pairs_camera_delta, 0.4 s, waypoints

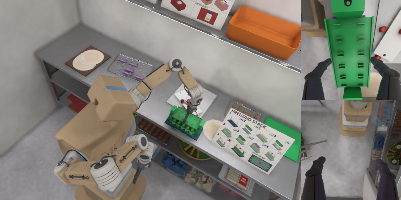R -43 376 1200, -9 62 78, 53 -63 57, 126, tips 0 -74 146, 0 74 147. L 264 121 1592, -11 60 79, 53 -64 56, 99, tips 0 58 147, 0 -57 147. Base. Camera 1414, 9 -62 -78

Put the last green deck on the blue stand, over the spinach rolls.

R: position x=+0 y=+0 z=+0 rotation rx=-0.1 ry=+0.0 rz=+0.0 | L: position x=-3 y=+16 z=+19 rotation rx=+0.0 ry=+0.0 rz=-0.1 grip=-14 thumb thumb_x=+0 thumb_y=-11 thumb_z=+1 index index_x=+0 index_y=+17 index_z=+1 | base forward=+0 left=+0 turn_left=+0.0
